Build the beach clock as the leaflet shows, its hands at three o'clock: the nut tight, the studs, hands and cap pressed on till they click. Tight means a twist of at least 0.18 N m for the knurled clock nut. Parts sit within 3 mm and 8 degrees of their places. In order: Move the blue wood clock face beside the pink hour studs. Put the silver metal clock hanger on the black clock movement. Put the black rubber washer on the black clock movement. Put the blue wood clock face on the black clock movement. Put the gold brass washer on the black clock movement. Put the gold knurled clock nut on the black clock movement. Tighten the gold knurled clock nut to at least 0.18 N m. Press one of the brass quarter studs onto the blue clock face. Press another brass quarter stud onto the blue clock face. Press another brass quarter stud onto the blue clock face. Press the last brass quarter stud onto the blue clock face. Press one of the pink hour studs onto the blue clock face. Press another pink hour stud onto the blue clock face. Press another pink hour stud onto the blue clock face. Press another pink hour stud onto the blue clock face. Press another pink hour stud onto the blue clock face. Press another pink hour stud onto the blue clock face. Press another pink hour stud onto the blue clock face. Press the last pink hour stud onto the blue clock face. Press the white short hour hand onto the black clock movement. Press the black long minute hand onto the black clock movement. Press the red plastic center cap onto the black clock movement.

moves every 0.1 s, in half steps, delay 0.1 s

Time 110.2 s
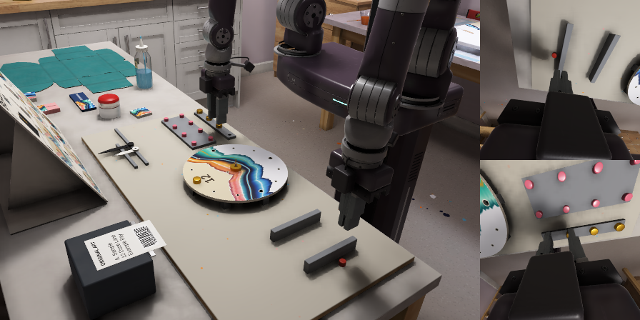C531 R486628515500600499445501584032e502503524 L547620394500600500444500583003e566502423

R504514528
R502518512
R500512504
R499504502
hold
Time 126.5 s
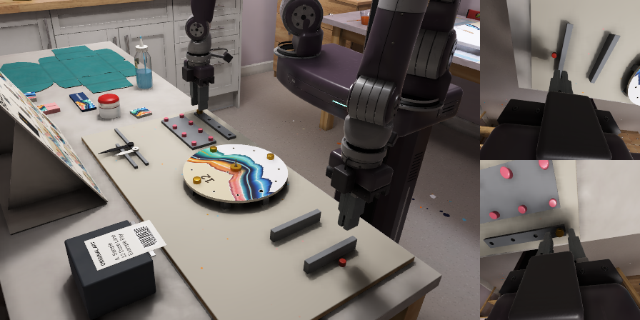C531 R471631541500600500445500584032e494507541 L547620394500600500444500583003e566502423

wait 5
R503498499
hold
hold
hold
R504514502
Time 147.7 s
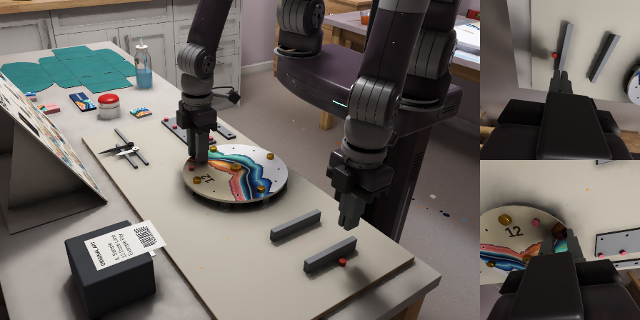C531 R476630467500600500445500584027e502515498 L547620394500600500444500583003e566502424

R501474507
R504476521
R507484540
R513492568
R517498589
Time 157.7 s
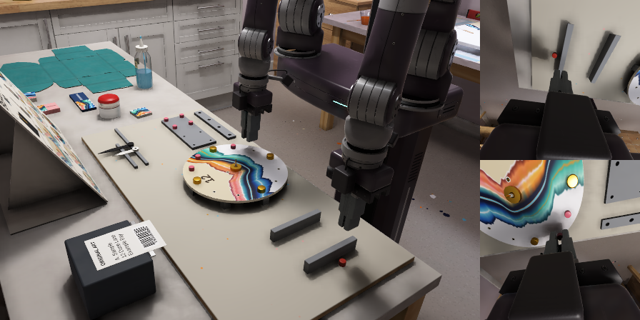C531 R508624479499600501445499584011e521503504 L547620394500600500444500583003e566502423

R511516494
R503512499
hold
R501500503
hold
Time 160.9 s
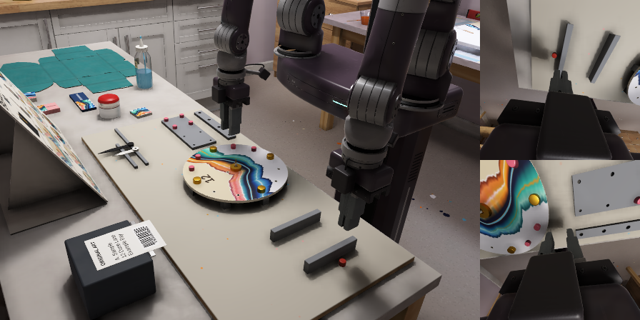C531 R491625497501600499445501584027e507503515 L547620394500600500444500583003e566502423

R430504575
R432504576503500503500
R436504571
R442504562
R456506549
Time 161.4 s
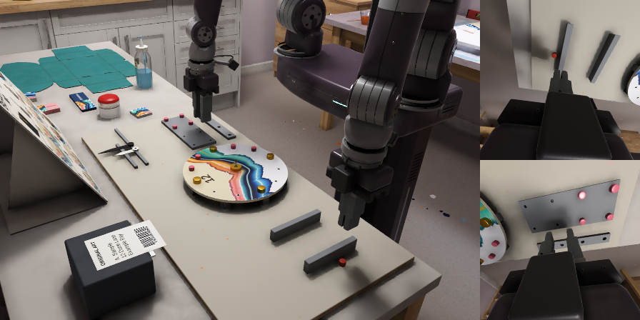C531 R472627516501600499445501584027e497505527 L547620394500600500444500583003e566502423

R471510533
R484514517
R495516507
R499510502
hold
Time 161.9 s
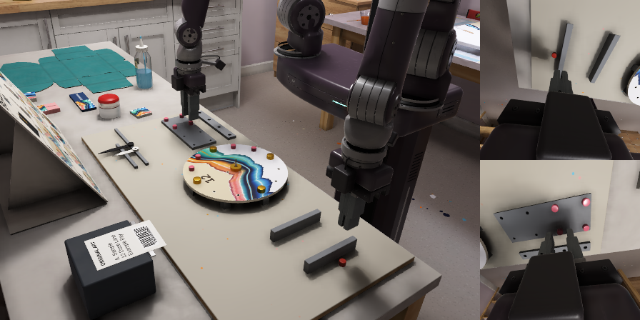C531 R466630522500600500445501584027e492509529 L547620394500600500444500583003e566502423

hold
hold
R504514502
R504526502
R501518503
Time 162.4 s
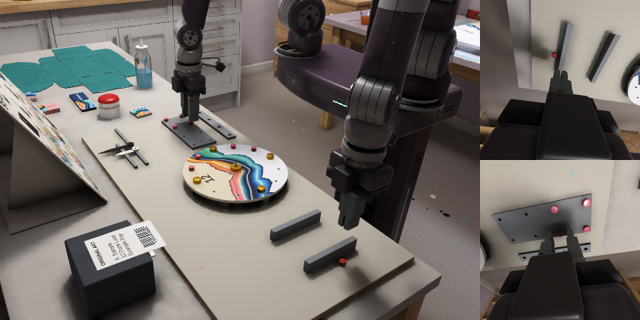C531 R467633522500600500445500584027e490511528 L547620394500600500444500583003e566502423

R499506502
hold
hold
R502498501500500500480
hold
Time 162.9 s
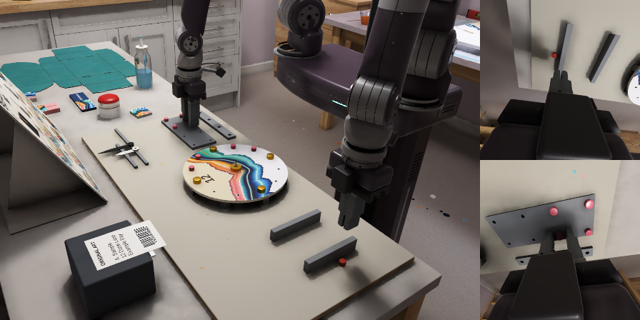C531 R467635522500600500445500584025e490512528 L547620394500600500444500583003e566502423

hold
hold
R502496501500500500496
R503484499
R506474496
R521476481
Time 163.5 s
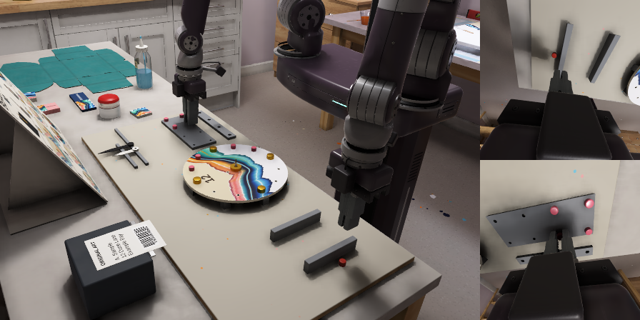C531 R467632521500600500445500584011e492509528 L547620394500600500444500583003e566502424

R538480460
R556482439
R568480424
R573480418
R575480419
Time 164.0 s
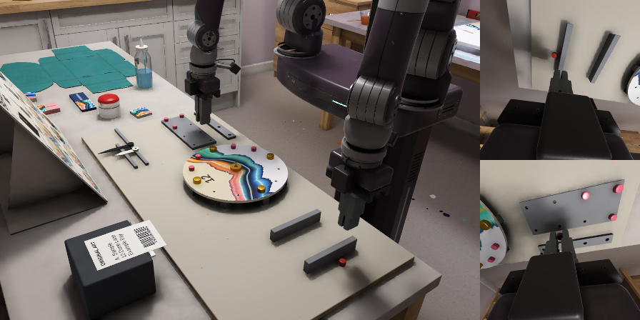C531 R480627507499600501445498584011e504504518 L547620394500600500444500583003e566502424

R575484419
R576488417
R576494417
R576498417
R578498417497500497500
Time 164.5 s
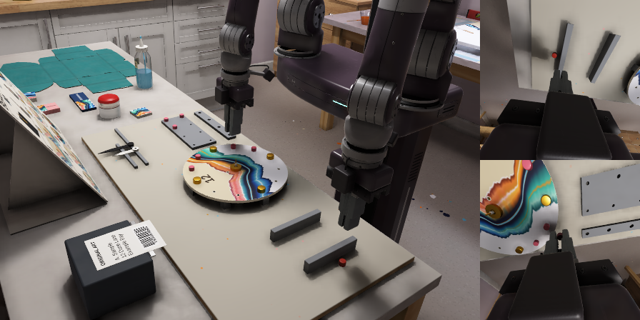C531 R500624484498600502445498584011e518503505 L547620394500600500444500583003e566502423

R576498417
R573500422
R569500427497500497500
R556500439
R541504459
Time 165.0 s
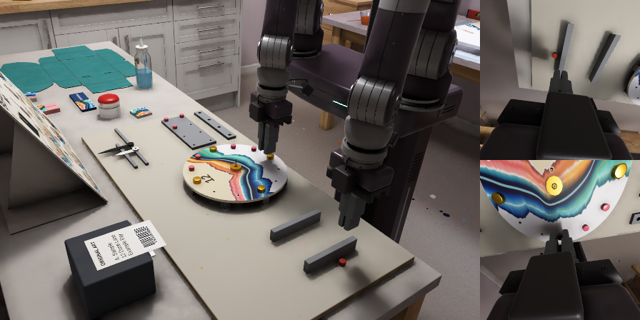C531 R519624462499600501445499584011e529506494 L547620394500600500444500583003e566502423

R523510477
R509516493
R502512501
hold
hold
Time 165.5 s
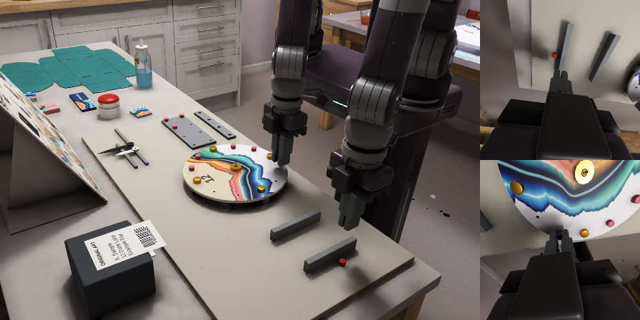C531 R523627458500600500445500584011e530509491 L547620394500600500444500583003e566502423

hold
R500504500
R496510498
R497512501
R499510502
R501510503
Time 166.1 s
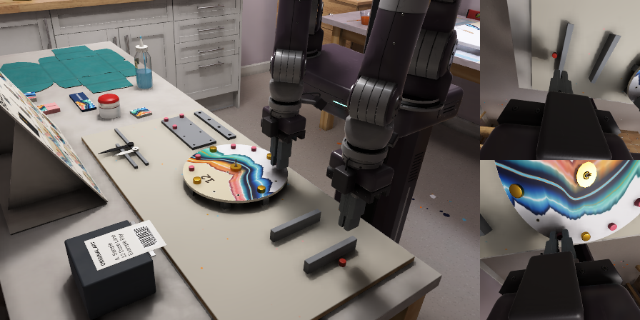C531 R522629457500600500445500584011e529510490 L547620394500600500444500583003e566502423

R501510503
hold
hold
hold
R501500503498500499516
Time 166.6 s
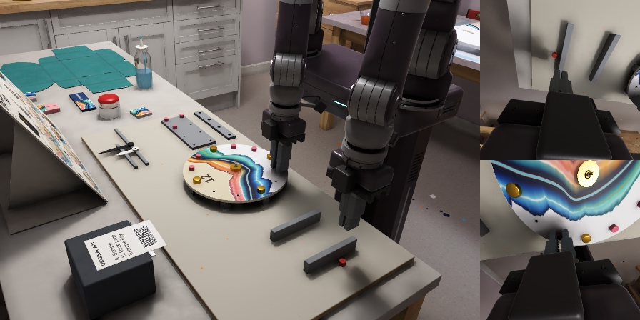C531 R523630457500600500445500584011e529511489 L547620394500600500444500583003e566502423

R501498503
hold
R501498503
R501496503
R501484503
R498474506
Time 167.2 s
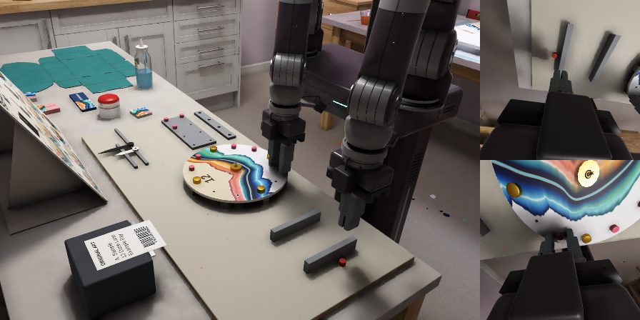C531 R523630457500600500445500584027e529510490 L547620394500600500444500583003e566502423

R489476517
R476482531
R459492552
R443498569
R435500579
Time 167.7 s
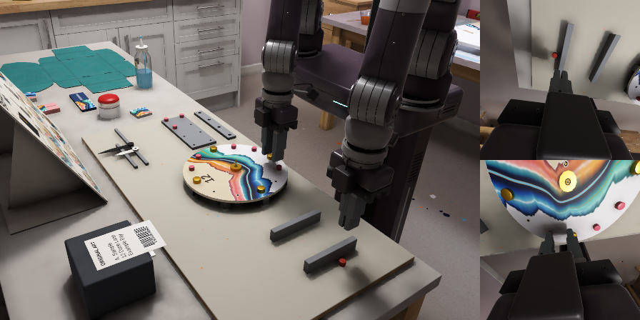C531 R516625466501600499445501584027e524505498 L547620394500600500444500583003e566502423

R434498581501500503500
R433498583
R433500583
R433500583
R433500583
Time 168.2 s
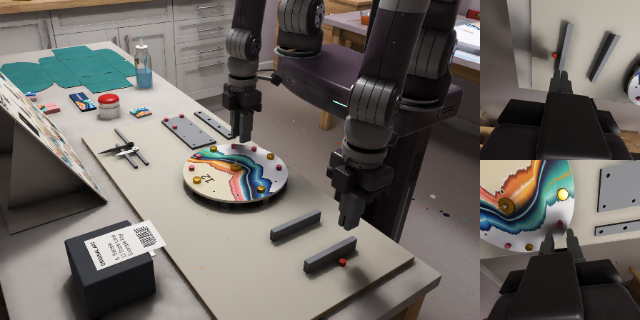C531 R497625487501600499445502584027e512503510 L547620394500600500444500583003e566502423

R432502585504500502500
R432502585
R433502583
R433502583
R433502583503500503500
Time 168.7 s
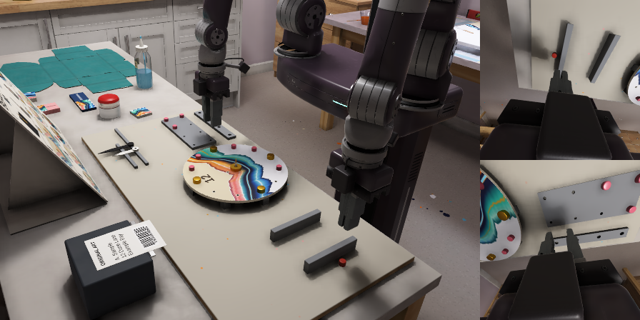C531 R479626509501600499445502584027e500504523 L547620394500600500444500583003e566502423

R433504583
R437504578
R442502571
R455504557
R471508540
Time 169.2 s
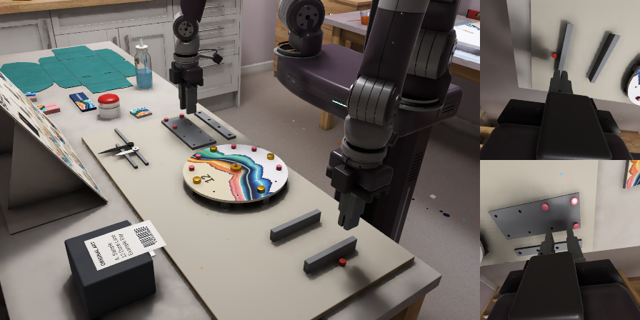C531 R462627529501600499445502584027e491507535 L547620394500600500444500583003e566502423

R484514522
R494516508
R499510502
R500504500
hold
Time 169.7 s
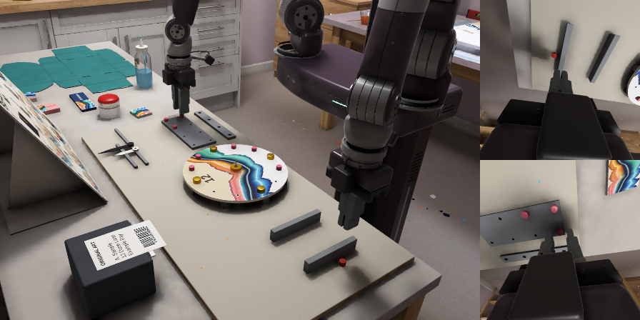C531 R459631533500600500445501584027e488510536 L547620394500600500444500583003e566502423

hold
hold
R504512502
R504524502
R502518501
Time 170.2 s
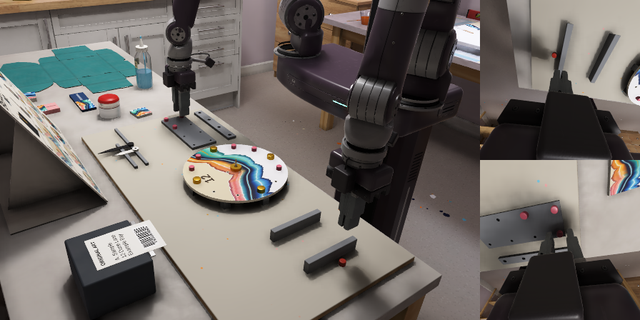C531 R459634533500600500445500584027e487512536 L547620394500600500444500583003e566502423

hold
R502500501
R502498501500500500480
hold
hold
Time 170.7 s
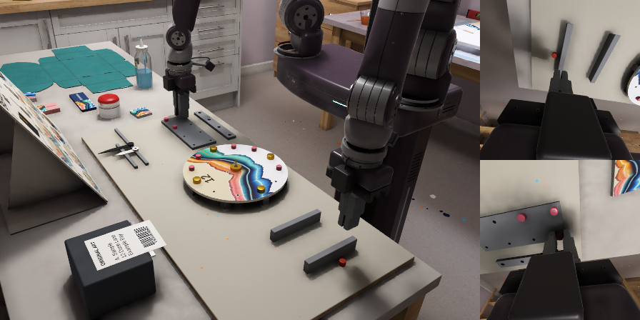C531 R459635533500600500445500584011e486513536 L547620394500600500444500583003e566502423

hold
R502496501
R502486501500500500496
R506476496
R517476479
R530482458
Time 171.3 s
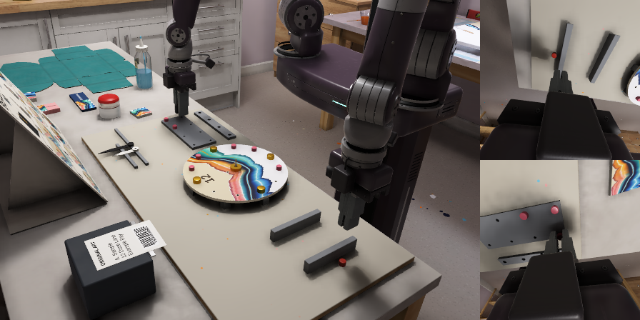C531 R460631532500600500445500584011e489510535 L547620394500600500444500583003e566502424

R547486435
R558486418
R563484411
R564484409
R565484410
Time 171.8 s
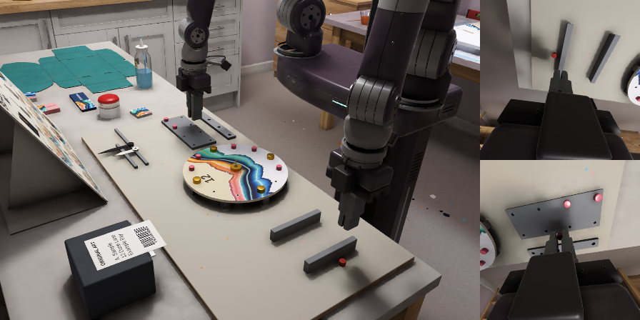C531 R473627512499600501445499584011e500505521 L547620394500600500444500583003e566502424

R565486412496500498500
R563488411
R564488409
R565492410
R565498410497500497500
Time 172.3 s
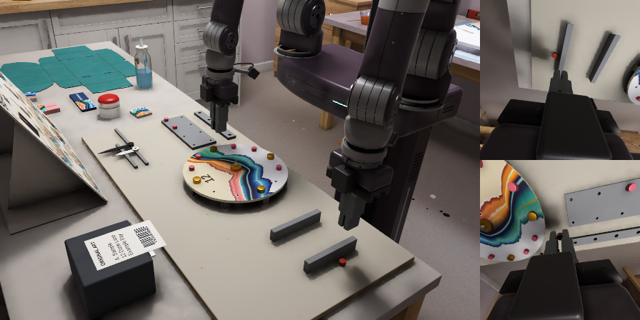C531 R490624487499600501445498584011e512503508 L547620394500600500444500583003e566502424

R565500410
R564498409
R564498409
R565498412
R561498415
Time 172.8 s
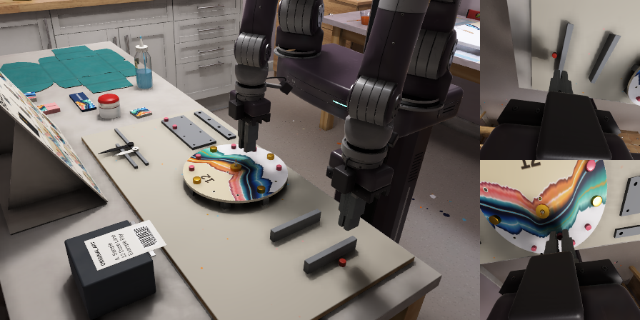C531 R508624463499600501445498584011e523507494 L547620394500600500444500583003e566502424

R556500422
R546502437
R534504456
R518510477
R508516492
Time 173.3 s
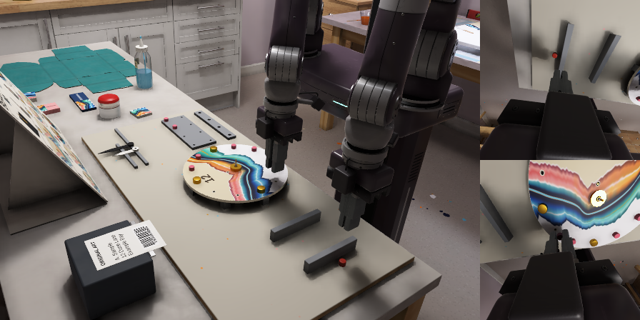C531 R520625445499600501445499584011e529512486 L547620394500600500444500583003e566502424

R503512499
R500504500498500499500
hold
R501498503
hold
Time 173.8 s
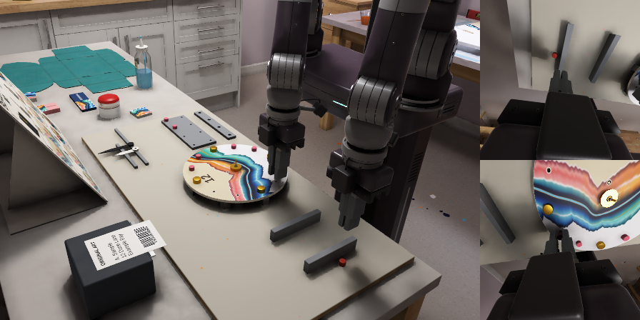C531 R520627445500600500445500584011e528513485 L547620394500600500444500583003e566502424

hold
R499504502
R497510503
R497512503
R499512502
R499510502
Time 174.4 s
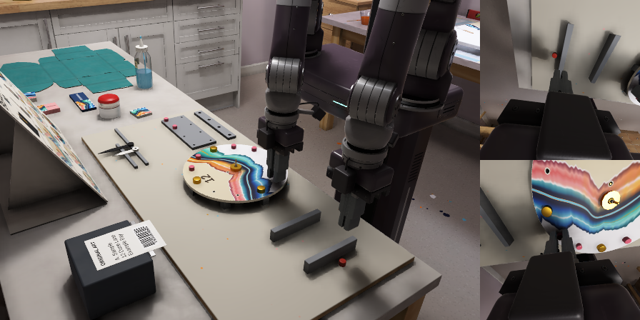C531 R520630445500600500445500584011e528515484 L547620394500600500444500583003e566502424

R501508503
hold
R501504503
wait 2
R501500503
R501498503500500500516
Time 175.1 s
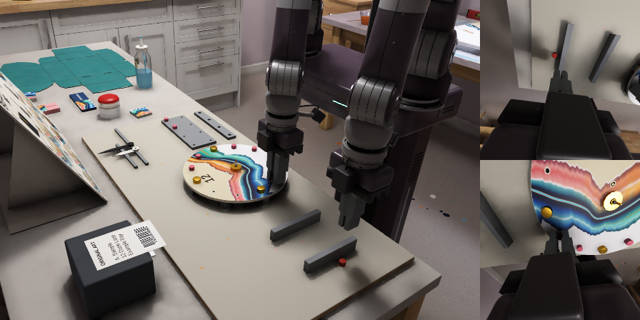C531 R520630444500600500445500584011e528516484 L547620394500600500444500583003e566502423

hold
hold
hold
R500496504
R498482504
R496470505
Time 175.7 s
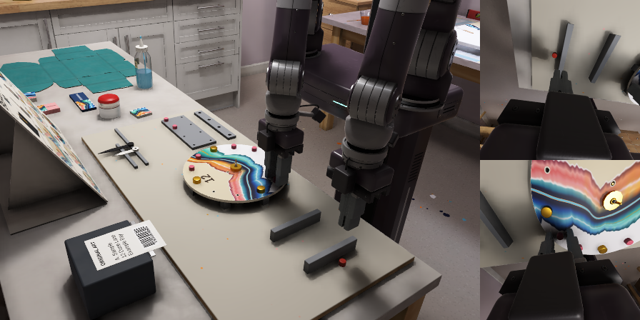C531 R520630445500600500445500584027e528514484 L547620394500600500444500583003e566502424

R484466522
R468468541
R448472558
R434480575
R429490581
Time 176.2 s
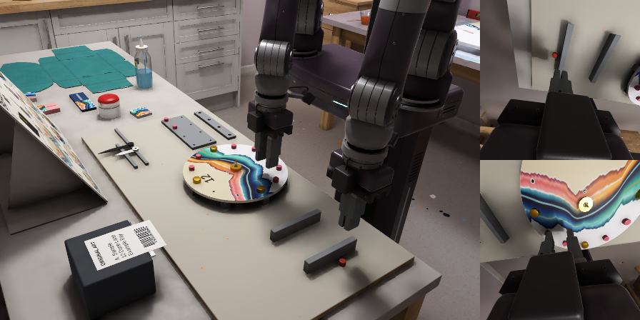C531 R511622454500600499445501584027e522506494 L547620394500600500444500583003e566502424

R427496582
R426502584
R426506584
R426508584
R426510584
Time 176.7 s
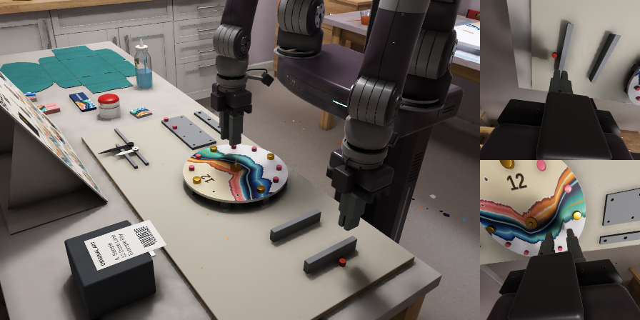C531 R491622476501600499445502584027e510504506 L547620394500600500444500583003e566502423

R426510584503500503500
R426510584
R426510584
R427510582
R429510581
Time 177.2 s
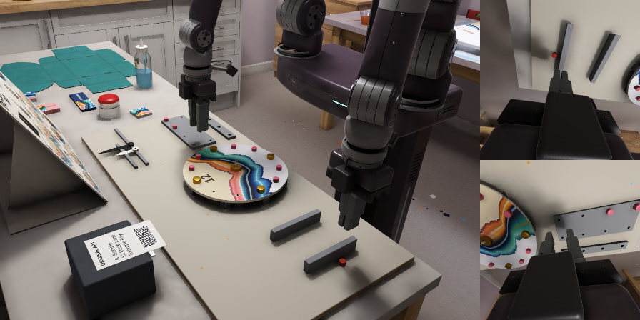C531 R470625499501600499445501584027e497506518 L547620394500600500444500583003e566502423

R434510576
R449512561
R463512543
R479514524
R494518510
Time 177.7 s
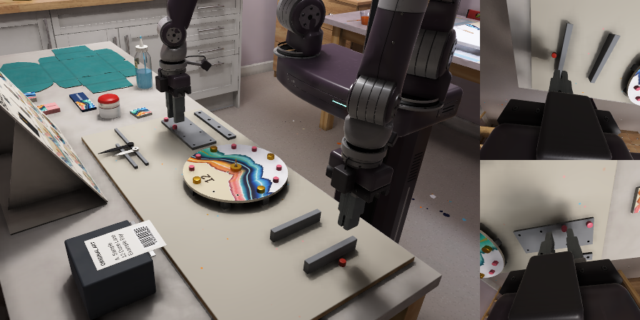C531 R456628514501600499445501584027e489511525 L547620394500600500444500583003e566502424

R499512502
hold
R501500503
hold
hold
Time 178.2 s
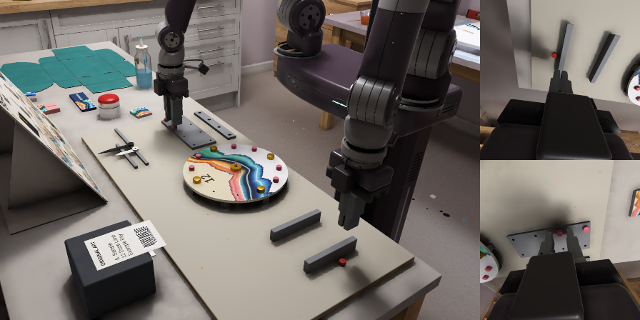C531 R456631515500600500445500584027e488512525 L547620394500600500444500583003e566502424

hold
R502512501
R504524502
R504518502
R502508501
